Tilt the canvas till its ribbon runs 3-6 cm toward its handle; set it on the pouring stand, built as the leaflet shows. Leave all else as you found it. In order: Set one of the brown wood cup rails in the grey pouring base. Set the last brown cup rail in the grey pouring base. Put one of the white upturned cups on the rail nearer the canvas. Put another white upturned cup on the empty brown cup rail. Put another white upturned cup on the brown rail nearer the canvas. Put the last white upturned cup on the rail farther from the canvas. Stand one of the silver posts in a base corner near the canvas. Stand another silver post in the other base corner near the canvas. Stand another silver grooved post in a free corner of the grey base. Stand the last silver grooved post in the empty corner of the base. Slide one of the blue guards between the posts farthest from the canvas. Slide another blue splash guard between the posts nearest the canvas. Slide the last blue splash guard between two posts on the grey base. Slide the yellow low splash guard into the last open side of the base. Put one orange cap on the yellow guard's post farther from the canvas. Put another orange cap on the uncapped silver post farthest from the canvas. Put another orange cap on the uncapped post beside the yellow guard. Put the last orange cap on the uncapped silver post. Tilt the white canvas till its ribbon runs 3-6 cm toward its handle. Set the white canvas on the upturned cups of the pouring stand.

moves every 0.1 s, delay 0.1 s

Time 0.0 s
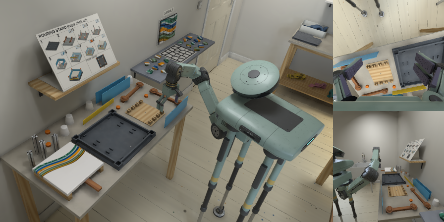C539 R527757576500600500426500432120e577739638

hold
R500498500
R500492500e500492500
R500484500e500483500
R500478500e500478500
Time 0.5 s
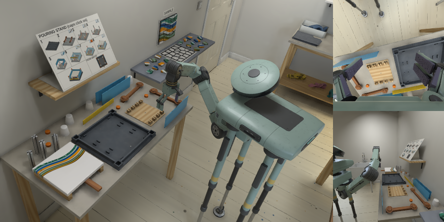C539 R527754576500600500426500432120e577738638

R500474500e500477498
R500476500e500478498
R500480499e500480500
R500481500e499480500
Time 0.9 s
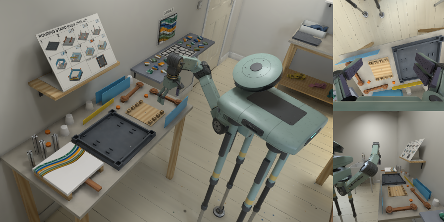C539 R527743576500600500426500432120e577728637

R500480500e500480500
R500480500e500481500
R500481500e500481500
R500484500e500482502
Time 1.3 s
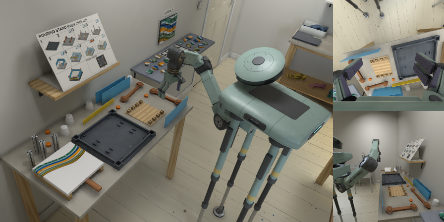C539 R527735576500600500426500432120e577719637

R500490500e500486503
hold
hold
hold
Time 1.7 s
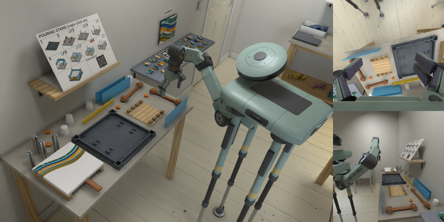C539 R527731576500600500427500432120e577714638

hold
hold
R500506500
R500514500
R500524501
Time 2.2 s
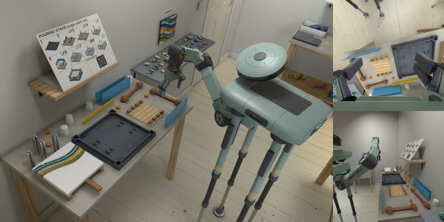C539 R528732576499600500427500432120e577714638

R500532500
R500539500
R500541500
R500537500
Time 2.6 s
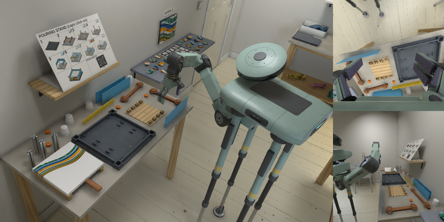C539 R527746576500600500426500432120e576720643

R500530500
R500521500
R500513500
R500506500
